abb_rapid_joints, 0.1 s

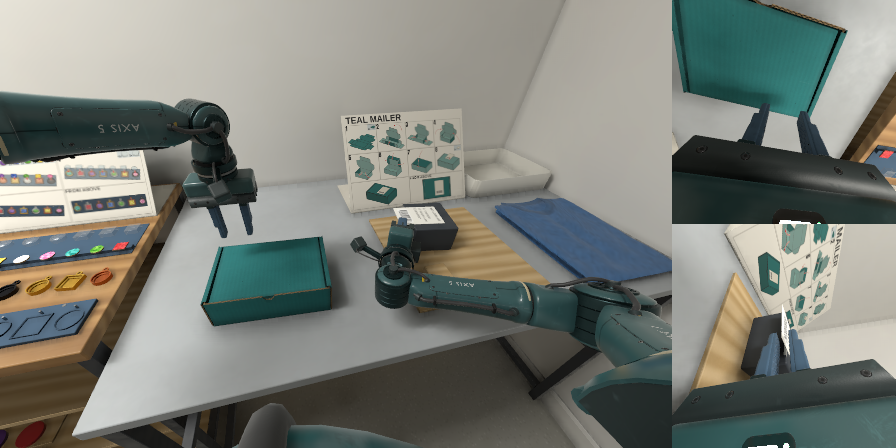R joints 47 46 -75 112 -28 -93 5, 548 -286 86, 86 -50 -8, 8 -3 100, 14. L joints 113 17 -117 73 -62 78 46, 542 90 147, 1 -1 -100, 4 100 0, 40. Torso joints 319. Base. Camera 114 -19 461, 77 -18 -61, -22 -97 0
T_ROB_R: MoveAbsJ [47.0,46.4,-75.2,112.0,-28.0,-93.0,5.0], vmax, fine, tool0;
T_ROB_R: g_MoveTo 14.3;
T_ROB_L: MoveAbsJ [113.3,16.6,-117.3,73.2,-62.4,78.2,46.0], vmax, fine, tool0;
T_ROB_L: g_MoveTo 39.6;
Set_torso [319.0];
Set_base [0.0,0.0,0.0];

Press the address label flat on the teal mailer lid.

T_ROB_R: MoveAbsJ [47.4,46.4,-74.8,109.1,-28.2,-90.3,6.0], vmax, fine, tool0;
T_ROB_R: g_MoveTo 0.3;
Set_base [0.0,0.2,0.0];
